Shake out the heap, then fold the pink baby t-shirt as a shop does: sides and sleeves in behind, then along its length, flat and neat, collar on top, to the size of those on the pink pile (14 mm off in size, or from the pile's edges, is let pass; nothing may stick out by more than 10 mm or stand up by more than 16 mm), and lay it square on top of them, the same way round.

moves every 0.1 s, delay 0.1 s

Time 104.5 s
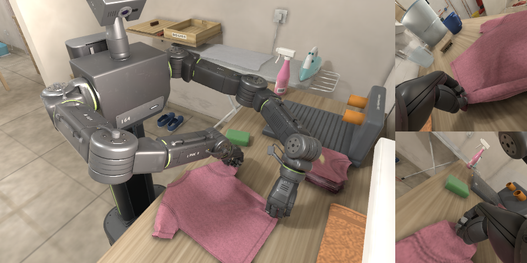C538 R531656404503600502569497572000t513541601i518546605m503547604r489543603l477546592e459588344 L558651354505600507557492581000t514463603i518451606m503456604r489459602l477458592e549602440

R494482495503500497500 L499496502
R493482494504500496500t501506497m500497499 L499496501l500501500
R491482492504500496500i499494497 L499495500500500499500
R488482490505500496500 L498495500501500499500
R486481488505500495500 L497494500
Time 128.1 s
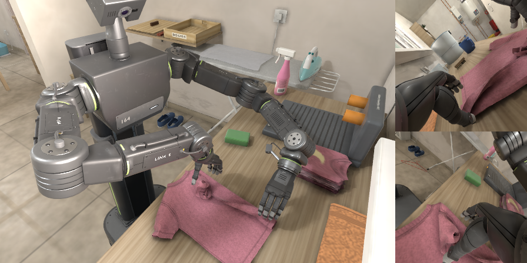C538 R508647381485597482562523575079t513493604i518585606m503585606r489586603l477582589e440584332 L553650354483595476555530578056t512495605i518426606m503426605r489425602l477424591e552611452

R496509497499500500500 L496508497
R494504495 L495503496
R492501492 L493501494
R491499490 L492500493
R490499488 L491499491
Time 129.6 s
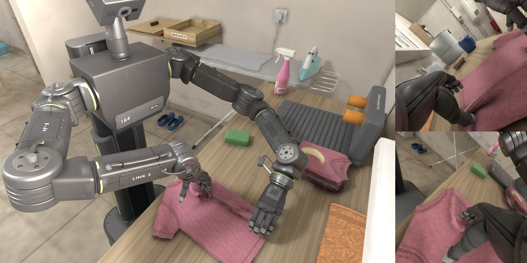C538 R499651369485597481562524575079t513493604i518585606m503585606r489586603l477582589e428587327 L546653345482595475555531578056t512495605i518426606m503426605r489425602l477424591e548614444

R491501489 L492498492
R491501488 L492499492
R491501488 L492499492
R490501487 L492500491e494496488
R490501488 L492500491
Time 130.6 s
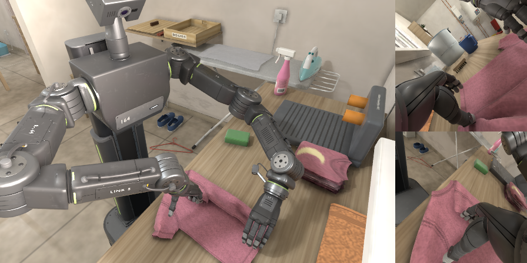C538 R492653358485597481562524575079t513493604i518585606m503586606r489586603l477582589e418587325 L540653337482595475555531578056t512495605i518426606m503426605r489425602l477424591e545613436

R495490495 L494491495502500499500
R496483496502500498500 L494485495503500498500
R496479497503500497500 L494481496503500497500
R496479498504500497500 L495480497503500497500
R497482499 L496483499503500498500
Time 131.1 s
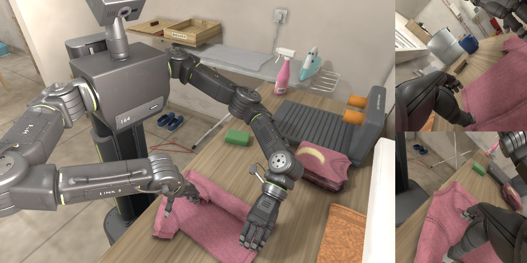C538 R490648356487598484562521576079t513493604i518585606m503586606r489586603l477582589e413587325 L538649334484596477556528578056t512495605i518426606m503426605r489425602l477424591e544610433

R498488499502500499500 L498489500
hold
hold
hold
hold
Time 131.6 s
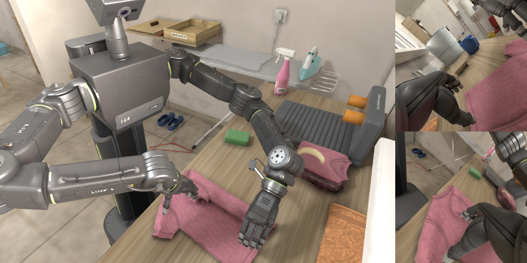C538 R490644355489598487562517576079t513493604i518585606m503586606r489586603l477582589e411586324 L537645334486597480556525579056t512495605i518426606m503426605r489425602l477424591e544607432

R498499500500500499500t500501500i500499500m500498500r500499500l500502499 L498499500500499499500i500501500r500501500
R496500498501500498500t500504501i500498500m500499500r500495500l500499501 L497499499501498499500t501497500m500501500r500503500l500503501
R493500494502501498500t500502500r500499500 L495499496502497499500t500499500m500502500r500502500
R490500491504502497500t500504500i500496500m500494500r500496500l500497502 L493499494502496499500t500499500m500501500r500505500l500505500
R487500487505502496500i500496500m500490500r500496500 L490499491503495498500t500494500i500504500m500502500
R484500485506502495500t500505500i500494500m500489500r500494500l500495502 L488499490503494498500t500497500m500505500r500504500l500503500
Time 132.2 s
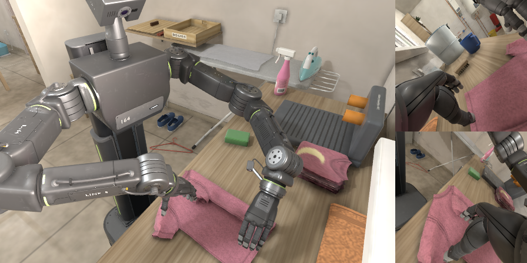C538 R488644353491599489563514576073t513497605i518582606m503583606r489583603l477581589e407587324 L536645332487597481554523581054t512494605i518427606m503428606r489428602l477428592e543606431

R483499483506502494500t500510500i500490500m500490500r500490500l500495501 L487498489504493497500t500497500i500504500r500505500l500504500
R482499483506502494500t500510500i500490500r500489500l500493501 L487498488504493497500t500497500i500504500m500505500r500505500l500506500
R482500483506503495500t500510500i500490500m500495500r500489500l500496500e473505503 L487498488504493497500i500504500m500505500r500505500
R483500483506503495500t500509500i500490500m500495500r500490500l499496499e476504503 L487499489504493498500t500494500i500505500m500506500r500505500l500505500
R485500485505502495500t500509500i500495500m500494500r500495500l499495498 L488499490503493498500t500496500i500505500m500506500r500505500l500504500
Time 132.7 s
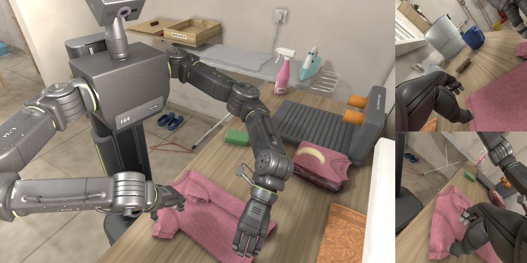C538 R482644347499600498566502575047t513509605i518568606m504569606r490568603l478569593e395590325 L531645327492599486547516587042t513488605i518433606m503434606r489436602l477435592e540603427

R486500487505502496500t500508500i500494500m500494500r500494500 L490500492503494498500t500496500i500506500m500506500r500504500l500504500
R490499491504501497500t500503500i500496500m500494500l500499499 L492499494502495498500t500495500i500506500
R493499494503501498500t500501499i500497499m500499499l500497500 L495499496t500498500i500502500m500501500
R496500497t500507498i500495499m500497499 L497499498501498499500t500493498i500504499m500502499
Rt500502500i500499500m500498500l500498500 Lt500497500i500501500m500501500
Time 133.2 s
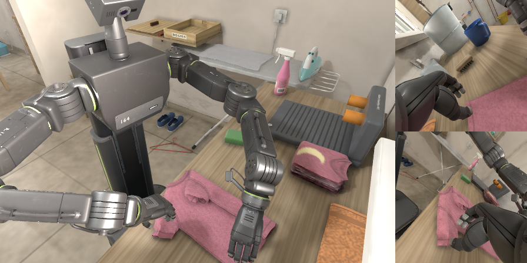C538 R477644341505600505568493573030t513518605i518559606m504561605r490560603l477564592e388592327 L528645323496599490540511591028t513482605i518441606m503442606r489441602l477440592e537600423

Rt500505500i500497500m500498500l500499500
Rt501509498i500495499m500497499
Rt500498500i500501500m500499500
hold
R500500502500499500500t499494502 L499500502r500501500
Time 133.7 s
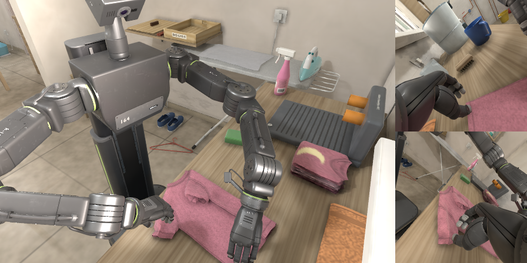C538 R476644341505600505568493573017t513526603i518555605m504558605r490560603l477561592e387592327 L527645323496599491539510591024t513479605i518442606m503443606r489441602l477440592e537600422

R501501502499496500500 L499501502501500500500
R503504503499492500500t500501500m500499500r500499500l500499500 L499504502502500499500i500501500
R505508504499488501500 L499507501503500499500e493498493
R506511504498485501500i500499500m500499500r500498500l500498500 L499510500504500498500t500499500r500501500l500501500
R506513505498483501500 L499512500504500498500
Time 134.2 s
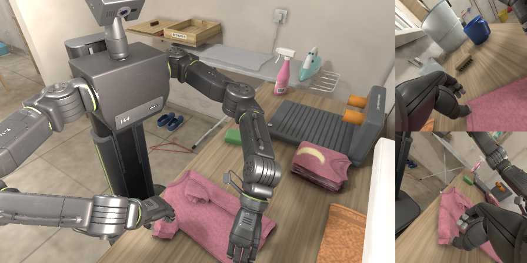C538 R477645341504600505563494577024t513521605i518558605m504558605r490559603l477561592e390593326 L527647323497600492539508592024t513479605i518443606m503443606r489442602l477440592e536600421

R506514504498483501500t500502500 L499513500504500498500i500501500m500501500
R505514504498485501500t500507498i500497499m500498499 L499513501503500498500
R504513504499489501500t500503500i500499500m500499500e517504498 L499512502503500499500
R502513503499493500500t500498500e511504499 L499512502
R501513503500496500500t500496501e510502499 L499512502
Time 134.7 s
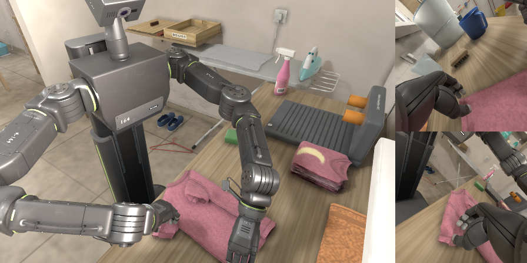C538 R479651342502600503545496589017t513526604i518556605m504556605r490557603l477559592e398595325 L527652322499600498539502592022t513478605i518444606m503443606r489443602l476441592e532601418

R500514502500497500500e506505500 L499512502
R500513502e505506500 L500512502
R501512502e505506500 L500511502
R501511501499499500500 L500509502
R500508501 L500506502
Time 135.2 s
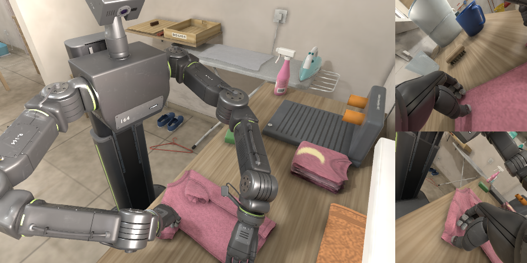C538 R479657343502600504540496591022t513522604i518556605m504556605r490557603l477559592e401597325 L527657322499600499539501592022t513478605i518444606m503443605r489443602l476441592e531603417

L500504502
hold
R500503501
hold
hold
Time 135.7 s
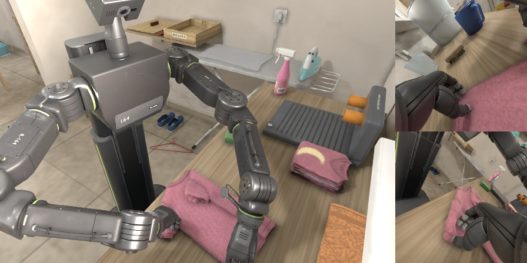C538 R480659343502600503540497592021t512522604i518556605m504556605r490557603l477559592e401598325 L527659323499600499539501592022t513478605i518444606m503444605r489443602l476441592e530604417

R500503502t500503500i500499500r500495500l500495500 Lt500498500i500501500m500501500r500502500l500502500
Rt501509498i500496499m500498499r500494500l500494500 L500502503t500497500i500503500m500503500r500503500l500503500
R501502503t501515496i500493498m500496499 Lt500494498i500504499m500502499r500507500l500507500
R501502504t502515495i500492498m500496499l500497500 L501502504t501487497i500507498m500504499r500506500l501507500
R501501504t501510497r500498500 L501502504t502482494i500509497m500505498r500505500
Rm500498500r500498500l500498500 L501501504t502486496
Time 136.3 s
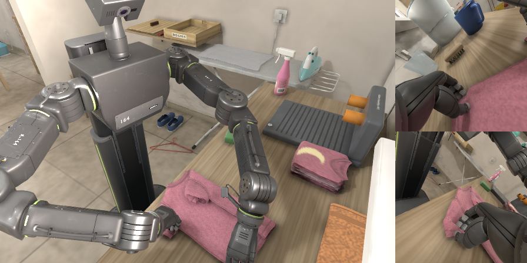C538 R480659343502600503540497592004t513535601i518550604m504553604r490552603l477553592e401598325 L527659323499600499539501592013t513473603i518448605m503446605r489449602l476447592e530604417

R500500503499500500500t500504499i500496499m500498500r500498500 L501500504t501492497r500502500l500501500
R501500504m500498500r500498500l500498500 L501500504l500501500
Rt500505499m500498500r500498500l500498500 L501500505t501494498i499505499m501502500r500502500l500502500
R501500504i499495499m500498500
Rm500498500r500498500l500498500 L501500504t501494498
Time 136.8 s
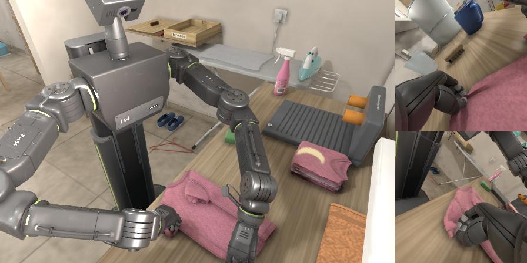C538 R480659344502600502540497592000t514537601i518549604m504550604r490549603l476550592e401598325 L528659324499600499539502592001t513464601i518451604m503450603r489452602l477450592e532604418

R501500504t501506498m500498500 L501500504t501493497i500506498m500502500r500501500l500501500
Ri500494498m500498499r500498500l501498500 L501500504r500501500l500501500
R501501503499500501500t501507497m500498499 L501500505m500502500
R501500503i500493498 L501499504t501492497i500507498r500501500l500501500
R500499503m500498500 L500498503m500502499
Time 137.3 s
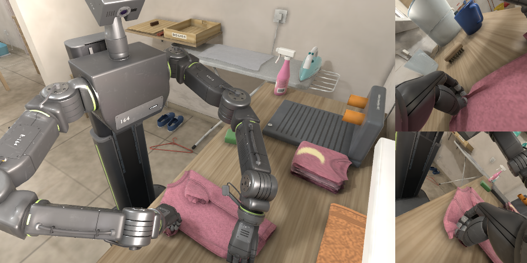C538 R480659344502600502540498592000t513537602i517549604m504549604r490546603l477548592e402598325 L528659325499600499539502592000t513464602i517452604m504451604r489454602l477452592e533604419

R500498502 Lr500501500l500501500
Rt501508497r500499500l500499500 L499497502m500503499
R500498502m500497499
hold
Ri500493498 Li499507498r500501500
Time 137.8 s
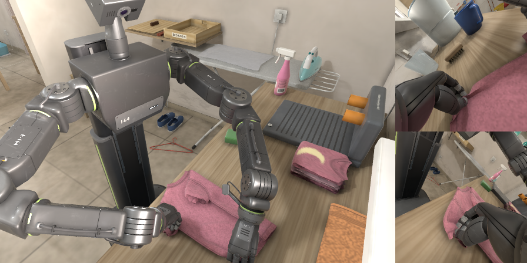C538 R481659345501600501540498592000t514537602i518549605m503548604r490545603l477547592e402598325 L528659325499600499539501592000t513464602i518452605m504452604r489455602l477453592e534604420

R500499501 L500499502t501491497l500501500
hold
Ri499492497r500499500l500499500 Li500508497
Lm500503499r500501500l500501500
R500498502t500509496 L500498502498500500500
R501495503499501500500 L500497502497501501500t501490496
R502491504497501501500 L500495503494501502500
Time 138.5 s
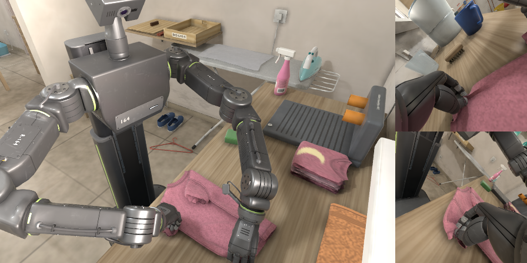C538 R481658345501600501540498592000t514536602i518549605m503547604r490544603l477546592e402597325 L528658325499600498539502592000t514464602i518452605m504452604r489456603l477455592e534604420

R503487506496502502500 L501493503491502504500
R504485508494503503500 L502492504489502505500
R505483509493504503500 L501492504488502506500
R506483509493504504500 L501492504488503506500
R506484510493505504500 L501492504489503505500
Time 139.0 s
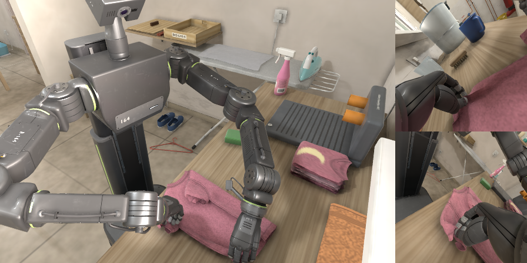C538 R482653347498600494543506590000t513536602i517549605m503547604r490544602l477546592e403594324 L528656325493599485541516590000t514464602i518452605m504452604r489457603l477455592e538607425

R507485511492506504500e514484500 L501492504490503505500
R509485513491507505500 L502493504490504505500
R510486514491507505500 L502493505491504505500
R511487514491507505500 L503493505491504505500
R511489514491507505500 L502494505491504505500
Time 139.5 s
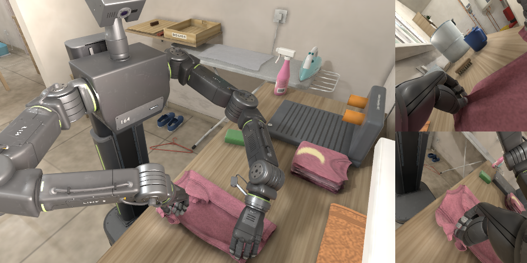C538 R485647351490598483550520584000t513536602i517548605m503547604r490544602l477546592e408588324 L529653326485595472544532584000t514464602i518452605m504452604r489457603l477455592e541612430

R511491514492508505500 L502494504491504505500
R510492515492508505500 L503495504492504505500
R511493515492508505500 L503496505492504505500
R511494515493508505500 L503496505493504504500
R511496515494508505500 L503497505493504504500
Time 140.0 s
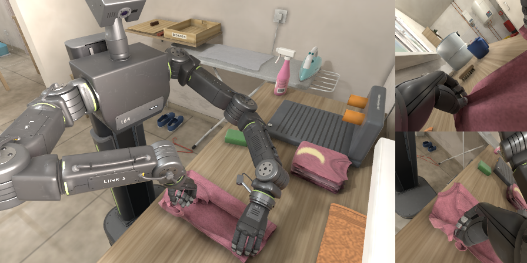C538 R489644356480594473557533575000t513536602i517548605m503547604r490544602l477546592e417582325 L530651327477590462546544577000t514463602i518452605m504452604r489457603l477455592e541617433

R511498515495508504500t501509497 L503497505494504503500
R511499516497508503500 L502499505495504503500
R511501515497508502500e521492506 L502500505496504503500
R511502515498508501500m500497499 L502501505497504502500
R511504515499507501500t501509496r500499500 L503502504497503502500
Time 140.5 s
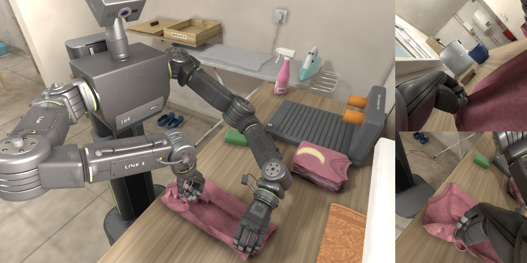C538 R494643362472591471563541566000t513537602i518549605m503547604r490544602l477546592e426579328 L531650328471585457548552570000t514463602i518452605m504452604r489457602l477455592e540621434

R510505515499507501500 L502502504
R509506513499506500500l500499500 L502502503499502501500
R509507513500506500500 L501503503
R508509512500505499500 L501503503
R508510512501505499500 L500504503500501500500
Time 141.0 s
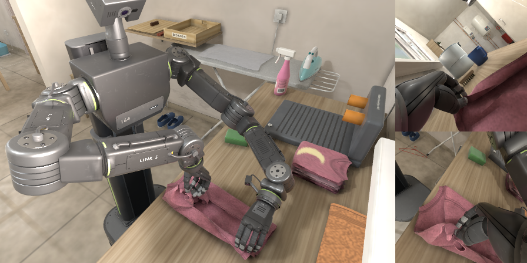C538 R498646367468591473569542559000t513537602i518549605m503546604r490543602l477545592e433578330 L532651329468584456550554568000t514463602i518452605m504452604r489457602l477455592e539622433

R508511511501505499500 L500504503
R507511510501504499500 L500504503
R505510508500504499500 L500504502500501500500
R504508507
hold
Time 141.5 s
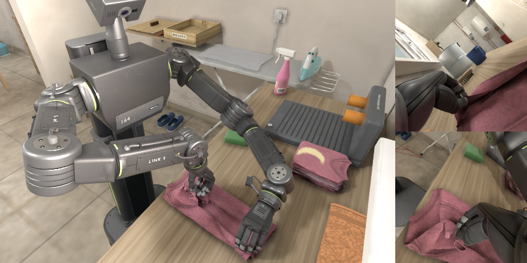C538 R501650371468591475573541555000t513537602i518549605m503546604r490543602l477545592e438580331 L532653330467584457551554567000t514463602i518452605m504452604r489457602l477455592e538623433

R501502503 L499500502
hold
hold
hold
hold
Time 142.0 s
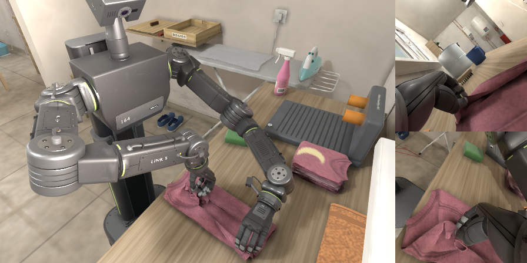C538 R502651372468591475573541555000t513537602i518549605m503546604r490543602l477545592e439581332 L532654330467584457551554567000t514463602i518452605m504452604r489457603l477455592e538623433

hold
R499500501501500499500 L499501500502499498500
R499501501 L498502500505498496500e503491496
R499501501501500498500 L497503499509497493500
R499501501502500497500t501509497 L497504499511497491500t501491496
R500501502503500496500t501507498i500493498m500499500 L498502499511498491500t500493497i499507497m500503499
R501500502503500495500t501506498 L498500500511498492500t500494498i499507498
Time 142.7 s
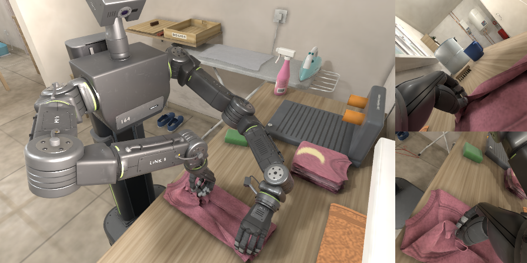C538 R502652372469592477574538555000t513537602i518549605m503546604r490543602l477545592e438582331 L532655329474589463552545572000t514463602i518452605m504452604r489457602l477455592e539619432

R501499503504500495500t500502499i500496499m500501500r500503500l500503500 L499498501510498493500t500498499i500504499m500501500r500498500l500498500
R502497504505499494500t500496500i499499499m500502500r500506500l500506500 L500497502510498493500t500504501i500500499m500498500r500494500l500494500
R502497505506499493500t499486502i500507500m500509501r500510500l500513500 L500496503509499493500t499514502i500491500m500491501r500488500l500489500
R503496505506498492500t499491502i500503500m500504501r500506500l500506500 L500496503509499494500t499508502i500496501m500497501r500494500l500494500
R502496504506498491500t500489502i500508501m500507501r500509500l500508500 L500495503508499494500t500510501i500492501m500493501r500492500l500492500
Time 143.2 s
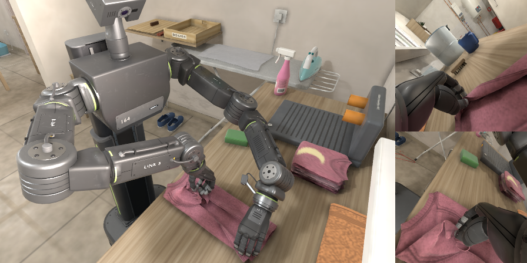C538 R503651373477596482576529558005t513532603i517549605m503550605r490549602l477551592e434584330 L532655330484596476554529579006t513468603i518451604m504450605r489451602l477449592e540613430

R501496503506498491500t500496500i500502500m500502500r500504500l500502500 L501495502508498495500t500503500i500498500m500498500r500497500l500497500
R500494502506497492500t500492500i500507500m500507500r500508500l500507500e486506495 L500493502507497495500t500508500i500493500m500493500r500492500l500492500
R499492500506497492500t500499500i500501500m500501500r500501500l500501500e484503495 L500491502507497495500t500501500i500499500m500499500r500499500l500498500
R498490501507496492500t500495500i500505500m500506500r500505500l500506500 L499488502506496495500t500506500i500495500m500495500r500495500l500494500
R498488500507496492500t500499500i500502500m500502500r500501500l500502500 L500486502506496496500t500501500i500499500m500499500r500499500l500499500
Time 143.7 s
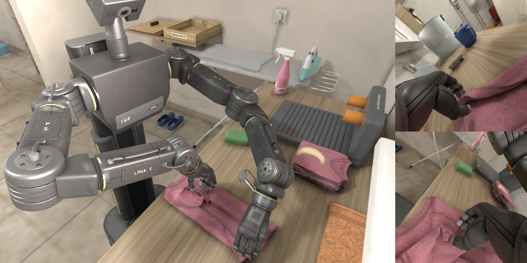C538 R504650374489599490577515563024t512521605i518558605m503558605r490559602l477560592e429586327 L533653331492599487553516583025t512479605i518442606m503442606r489441603l477440592e540608428

R498486500507496492500t500493500i500507500m500507500r500507500l500507500 L500484501506496496500t500507500i500493500m500493500r500493500l500493500
R498486499507496492500t500498500i500501500m500501500r500501500l500501500 L499484501506496497500t500502500i500499500m500499500r500498500l500499500
R497487498506497493500t500494500i500506500m500506500r500506500l500506500 L498485501506497497500t500506500i500494500m500494500r500494500l500494500e496482492
R495488497506497493500t500498500i500501500m500501500r500501500l500501500 L497486501506497497500t500501500i500499500m500499500r500499500l500499500
R493488494507498493500t500493500i500507500m500507500r500507500l500507500 L497487500506498497500t500507500i500493500m500493500r500494500l500494500
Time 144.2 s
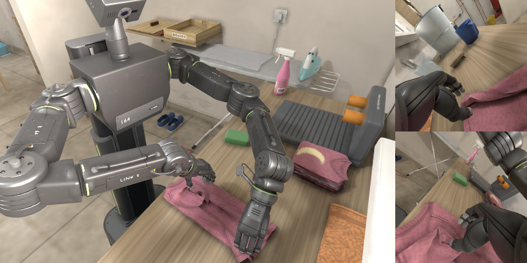C538 R504644374500600500574500568034t512516605i518563605m503563605r490563603l477565592e422588326 L533648331497600495549505587034t512484605i518437606m503437606r489436603l476435592e540601426

R491488492507498493500t500498500i500501500m500501500r500502500l500501500 L497488500506498496500t500501500i500499500m500499500r500499500l500499500
R490488490507498493500t500494500i500506500m500506500r500506500l500506500 L496489500505498497500t500506500i500494500m500494500r500494500l501494500
R489490489506498494500t500498500i500501500m500501500r500501500l500501500 L496490501505498497500t500502500i500499500m500499500r501498500l501499500
R490493491504499495500t500493500i500507500m500507500r500506500l501504500 L497492501504499498500t500507500i500493500m500493500r501493499l501496500
R493495494503499497500 L498494501503499498500t500508500i500493500m500493500r500493499l500496499
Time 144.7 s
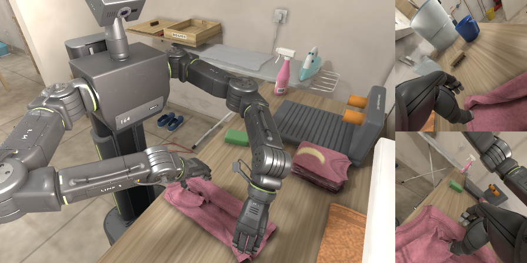C538 R501640370510599509571486569047t512509605i518569605m503569606r489570603l476572592e412592324 L532643331502600503546496589047t512490605i518431606m503431606r489430603l477428592e538596423

R496497497 L498496501l500496499
Rl500502499 Lr500497500l500496499
hold
L500499502
Rl500500501
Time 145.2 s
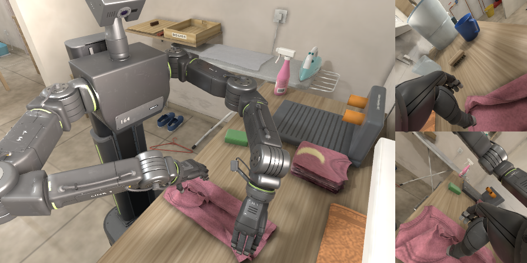C538 R499639368512598512570482569057t512504605i518574605m503575606r489574603l477575591e408593324 L532642331504600506546493589061t512498605i518424606m503424606r490423602l477424591e537594422

hold
R499500502500500499500l500500501 L498500503i500499500
R500501502 L495501505501501500500
R500503502502499498500 L491503509502502499500t501501500i500499500m500498500r500499500l500498499
R500506502503498498500 L486505512504503498500
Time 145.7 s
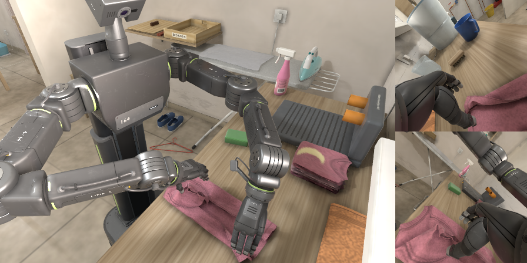C538 R499639369513598512570482569058t512504605i518574605m503575606r489574603l477575592e408593324 L531642331504600506546493589062t512498605i518423606m503424606r490423602l477423591e538594422

R500509502503498497500 L482507514505504497500i500498500r500498500
R500511503504498496500l500499501 L480508515506504497500t500501500l499497499
R501512503504499496500 L481509515506504497500
R501512503504499496500l501500500 L484510513505503497500l499497499
R501511503503499497500l500501500 L489511510504502498500
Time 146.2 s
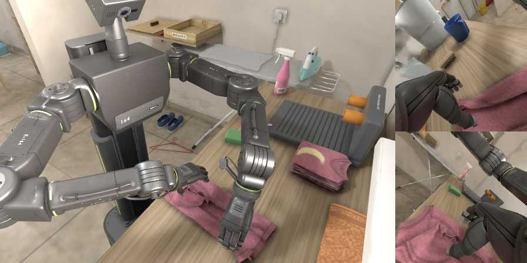C538 R499642369517597518567476570058t512504605i518574605m503575606r489574603l477575592e407598324 L525645336508599513550485586065t513499605i518422606m503422606r490421602l477422590e539594423

R502512503502499497500 L494512506503501498500
R502512504502500498500 L498514503503501499500
R502512504502500498500 L499515502502500499500
R502511504e503506501 L500514502502500499500
R503509504e505505501 L500511503
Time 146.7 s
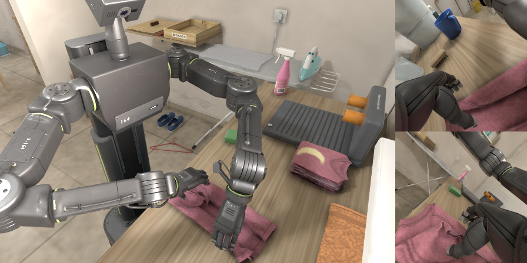C538 R500647370520595522566470569058t512504605i518574605m503575606r489574603l477576591e407603325 L522651338511598518551479584065t513500605i518421606m503422606r490421602l477420590e538596423

R504506505500500499500e505501500 L501508503501500499500
R505503506 L503504504501500499500
R506500507 L505501504
R507499508 L506499505501500499500
R508498509 L508498506
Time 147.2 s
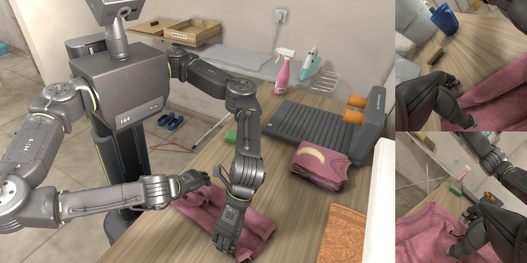C538 R502650372522595522565469569058t512504605i518574605m503575606r489574603l477576591e409603325 L523654339512597520550477583065t513500605i518421606m503422606r490421602l477420590e537597422

R509498510 L509498507e503496502
R510498510500500500500 L509497507
R510499511 L509497507
R510499511 L509498507
R509499510 L510498506
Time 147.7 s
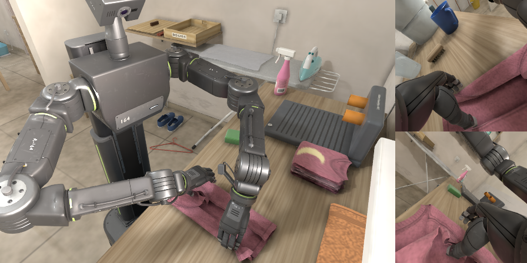C538 R506650375521595522565469569058t512504605i518574605m503575606r489574603l477576591e413603325 L527653341512597520550476583065t513500605i518421606m503422606r490421602l477420590e539596424

R509499510 L509498505
R509499509 L510498504
R509499509 L510498503
R509499509 L510497503
R509499509 L510497503
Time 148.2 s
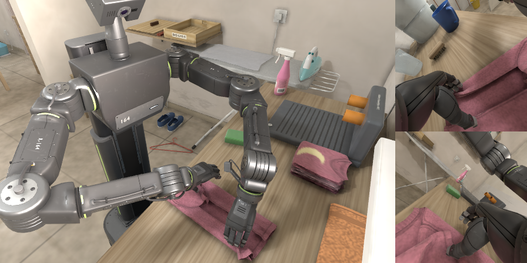C538 R509650379521595523565469569058t512504605i518574605m503575606r489574603l477576591e418603326 L531653342512597520550476583065t513500605i518421606m503422606r490421602l477420590e541596426

R509499510 L510498503
R509500510 L511499503
R509500511 L512499504
R509500511 L514499504
R510500512e515498503 L515500504
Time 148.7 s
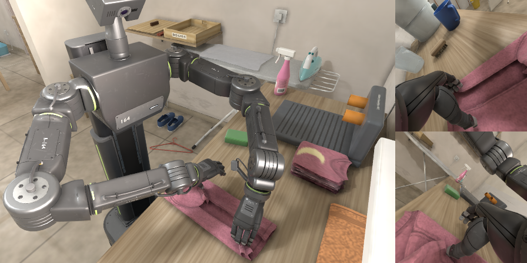C538 R513650382521595523565469569058t512504605i518574605m503575606r489574603l477576591e423603327 L535652343512597520550476583065t513500605i518421606m503422606r490421602l477420590e541596426

R510500512e515497503 L515501504
R510500511e516498504 L515501505
R508500510 L513501504
R507500509 L510500504
R505498507 L507498503t500498500r500503500l500503501
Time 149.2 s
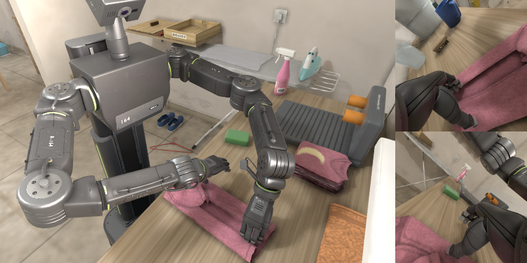C538 R518650386521595523565469569058t512504605i518574605m503575606r489574603l477576591e429602328 L542653344512597520550476583065t513500605i518421606m503422606r490421602l477420590e542597427

R504494506499500501500 L504493503499499500500t500493500i500502500m500501499r500505500l500504502
R503488505498500502500 L502488503498499501500t500499500i500499500m500500499r500502500l500501500
R502483504497500503500 L500482503496498502500t500495500i500502500m500502500r500503500l500503501
R501482504496500503500 L500481503496498502500t500502500m500501500r500498500l500498499
R501483503497500503500 L499482503496498502500
